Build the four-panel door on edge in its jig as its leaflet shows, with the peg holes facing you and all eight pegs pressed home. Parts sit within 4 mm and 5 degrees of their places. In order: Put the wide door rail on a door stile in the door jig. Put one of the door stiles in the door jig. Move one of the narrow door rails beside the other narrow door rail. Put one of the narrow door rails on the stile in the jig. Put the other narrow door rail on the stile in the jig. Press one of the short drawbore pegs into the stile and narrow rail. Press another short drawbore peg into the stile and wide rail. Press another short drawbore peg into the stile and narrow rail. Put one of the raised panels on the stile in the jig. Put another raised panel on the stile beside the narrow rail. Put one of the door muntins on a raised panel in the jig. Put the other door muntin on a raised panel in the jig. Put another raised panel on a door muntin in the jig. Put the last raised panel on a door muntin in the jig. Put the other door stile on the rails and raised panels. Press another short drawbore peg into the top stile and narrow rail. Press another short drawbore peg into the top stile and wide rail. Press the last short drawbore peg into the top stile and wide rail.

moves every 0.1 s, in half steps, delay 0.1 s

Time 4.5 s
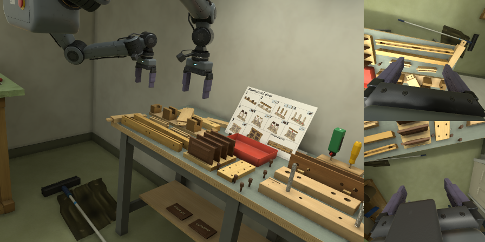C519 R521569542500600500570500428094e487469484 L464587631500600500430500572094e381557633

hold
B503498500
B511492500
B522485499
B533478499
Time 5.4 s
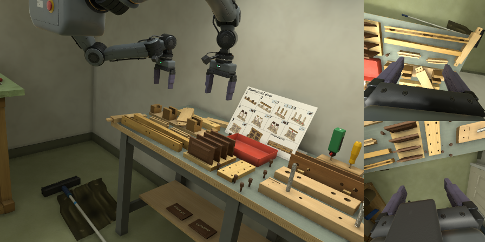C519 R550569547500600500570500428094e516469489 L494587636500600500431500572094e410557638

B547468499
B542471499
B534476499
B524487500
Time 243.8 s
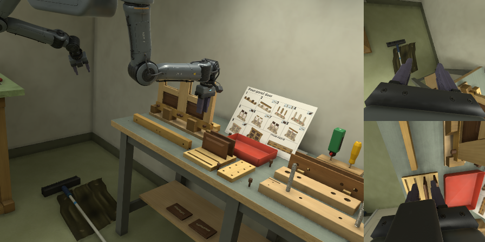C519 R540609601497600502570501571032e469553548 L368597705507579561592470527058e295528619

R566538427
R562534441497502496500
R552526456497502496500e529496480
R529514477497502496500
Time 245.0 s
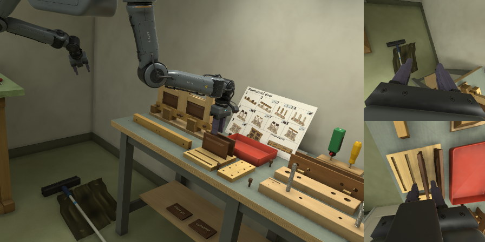C519 R555626584500600500572500570032e480552541 L368597705507579561592470527058e295528619

R500554500
R500542500
R502530501
R502522501
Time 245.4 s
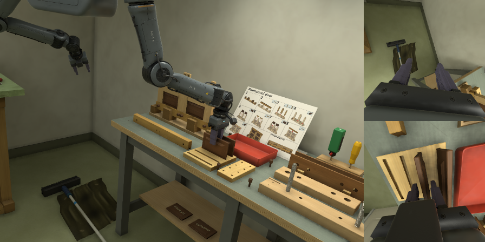C519 R555637584500600500572501570032e484551540 L368597705507579561592470527058e295528619

hold
hold
R500500500501500498469
hold
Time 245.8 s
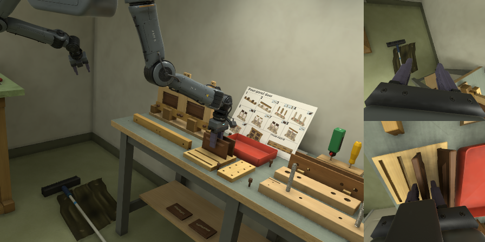C519 R556639584500600500572500570032e484551540 L368597705507579561592470527058e295528619

hold
hold
hold
hold
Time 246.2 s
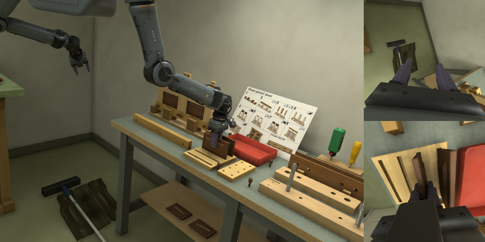C519 R556639584501600500572499570018e484551540 L368597705507579561592470527058e295528619

hold
hold
R500486500
R500472500
R500464500
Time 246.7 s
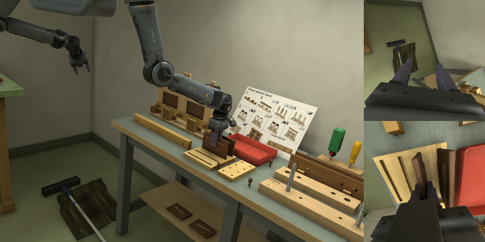C519 R556636584501600500572499570017e483551540 L368597705507579561592470527058e295528619

R499462502
R491454509
R479446521
R461438538
